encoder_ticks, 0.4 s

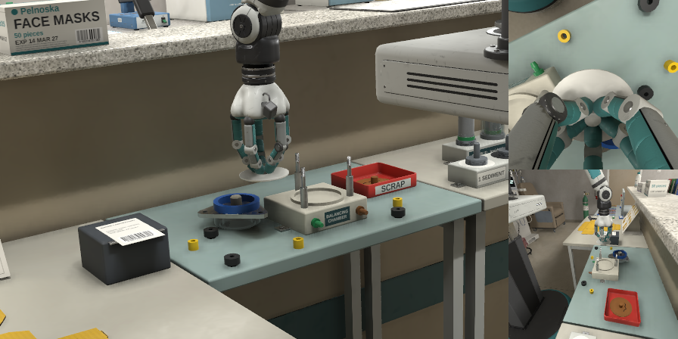R joints -18 42 109 0 28 6, 535 153 143, 1 0 -100, 98 19 1, 10, tips 0 -13 147, 12 -4 147, 7 11 147, -8 11 147, -13 -4 146. Torso joints 799. Base. Camera -678 972 532, 81 -53 -26, -56 -82 -6
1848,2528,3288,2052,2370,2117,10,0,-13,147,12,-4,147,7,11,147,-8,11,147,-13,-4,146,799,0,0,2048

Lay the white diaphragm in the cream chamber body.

1969,2480,3310,2049,2403,2100,0,0,-4,142,0,0,139,-1,-1,140,1,-1,139,-2,0,140,799,0,0,2048
